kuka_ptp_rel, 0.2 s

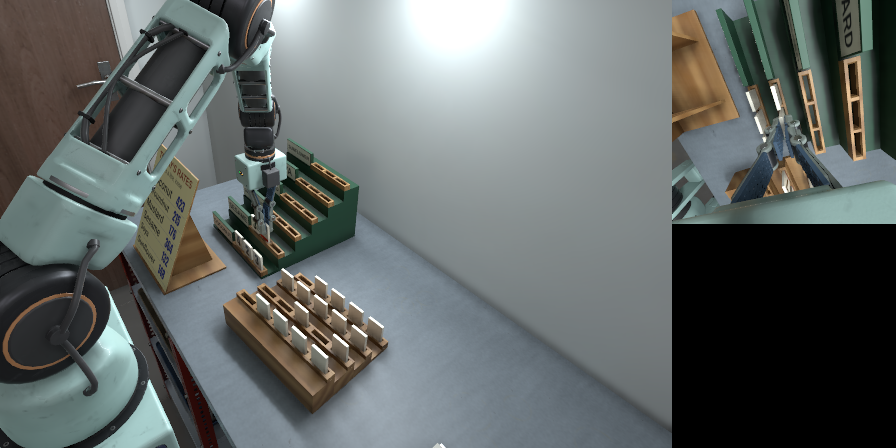R joints -17 48 30 94 -30 47 -31, 453 327 943, -1 0 -100, 100 1 -1, 5. Torso joints 449. Base. Camera 84 -370 1511, 52 62 -58, 78 -62 5

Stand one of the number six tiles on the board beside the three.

PTP_REL {A1 -0.27, A2 0.69, A3 -0.39, A4 -0.06, A5 -0.34, A6 -0.62, A7 0.21}
GRIP(0.0)
